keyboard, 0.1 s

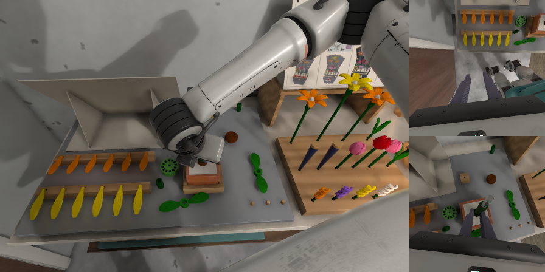R -8 436 301, 13 91 40, 95 0 -32, 18. L -376 230 58, 0 100 0, 98 0 20, 38. Base. Head -22 49. Camera 1333, 0 76 65, 100 0 0

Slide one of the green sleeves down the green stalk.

R> r1 z18
